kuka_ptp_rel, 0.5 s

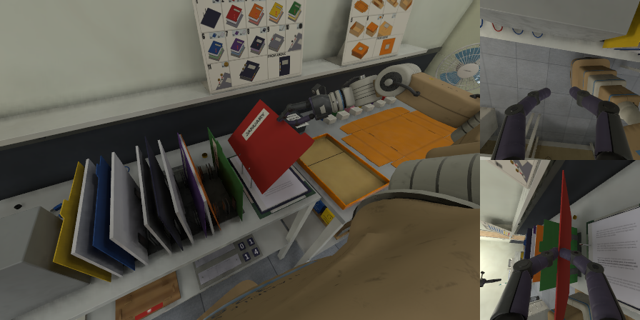R joints 132 101 -126 95 -48 36 -142, 407 -465 268, 63 61 -48, -11 -54 -83, 0, tips 0 -7 145, 0 5 144. L joints 162 46 -147 110 -81 41 -137, 318 409 348, 0 0 -100, 0 -100 0, 30, tips 0 24 146, 0 -23 147. Torso joints 541. Base. Head -37 46. Camera 82 -50 605, 56 -41 -72, -60 -80 0

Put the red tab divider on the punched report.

R: PTP_REL {A1 -7.01, A2 -0.95, A3 -0.72, A4 -1.41, A5 7.85, A6 2.10, A7 -0.38}
L: PTP_REL {A1 0.16, A2 -0.14, A3 0.00, A4 -0.15, A5 -0.15, A6 0.21, A7 -0.17}
L: GRIP(30.3)
SET_torso({t1 -1.4})
